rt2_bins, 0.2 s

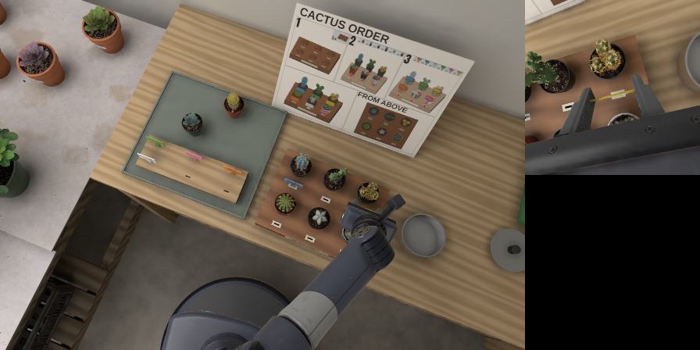R 502 -258 103, 53 -10 -84, -19 -98 0, 49. Base. Camera 279 -49 1048, 26 6 -96, 21 -98 0

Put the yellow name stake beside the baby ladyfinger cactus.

0 129 129 125 127 128 128 156 128 128 128
